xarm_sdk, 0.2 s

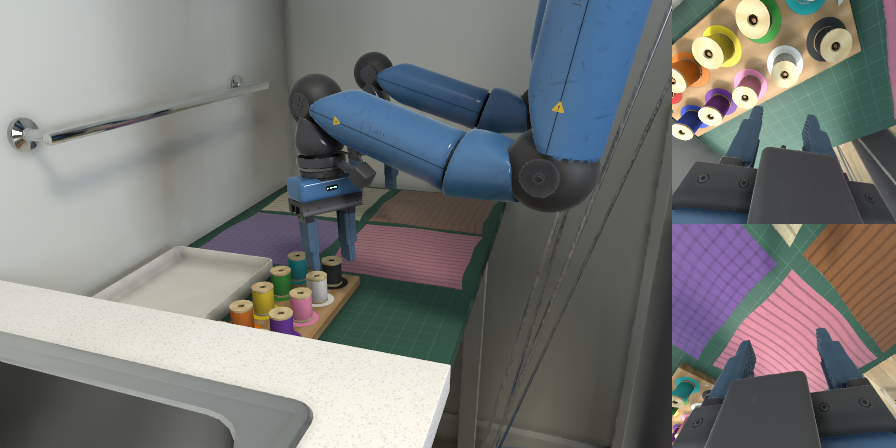R 414 -234 110, 0 0 -100, -68 -73 0, 72. L 404 113 105, -7 4 -100, -72 -69 3, 48. Base. Camera 180 846 437, 26 -90 -35, -96 -27 -3
right.set_servo_cartesian([413.7, -234.4, 109.9, -180.0, -0.1, -43.2])
right.set_gripper_position(652)
left.set_servo_cartesian([404.3, 113.5, 104.6, 178.5, 4.6, -46.2])
left.set_gripper_position(431)
base.move(0.0, 0.0, 0.0)

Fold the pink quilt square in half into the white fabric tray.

right.set_servo_cartesian([400.9, -235.8, 109.6, -180.0, -0.1, -50.7])
right.set_gripper_position(625)
left.set_servo_cartesian([395.9, 85.3, 105.4, 178.3, 3.9, -53.2])
base.move(-0.1, 0.0, 0.0)
